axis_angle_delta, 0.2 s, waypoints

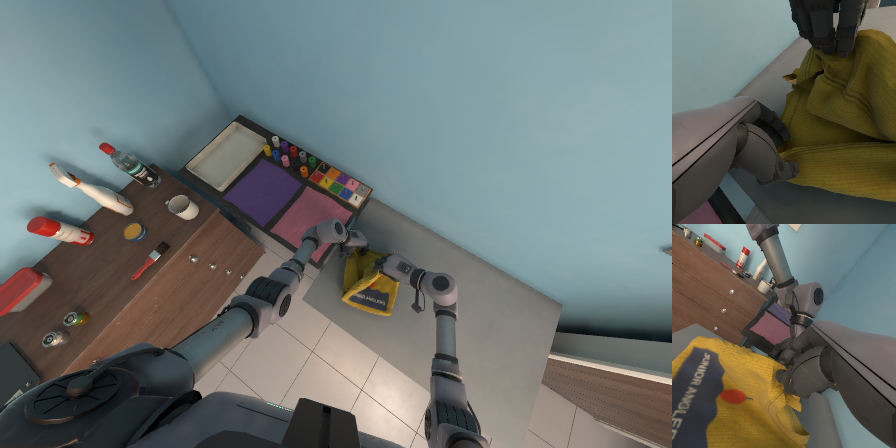R 386 -109 174, 7 30 -95, 36 88 31, 0, tips 16 47 121, 22 61 126, 5 59 126, -11 53 122, -29 53 110. L 449 -13 75, -30 -8 -95, -58 81 12, 33, tips 15 -23 125, 23 -71 125, 5 -71 125, -11 -40 67, -27 -38 60. Base. Camera 214 14 991, 35 9 -93, 25 -97 0

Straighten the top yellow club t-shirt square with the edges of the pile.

right position: 0.0 0.0 0.0; thumb: 0.4 2.7 -1.6; index: -0.2 -2.5 -1.1; middle: 0.0 -1.3 -0.6; ring: 0.0 -0.1 0.0; little: 0.0 0.1 0.0
left position: -0.1 -0.1 -0.2; rotation: 0.64 -0.75 -0.14 4.2; gripper: 3.2; thumb: 0.0 0.0 0.0; index: 0.0 0.1 0.0; middle: 0.0 0.0 -0.1; ring: 0.0 0.0 0.0; little: 0.0 0.1 -0.1
base: 0.0 0.0 0.0
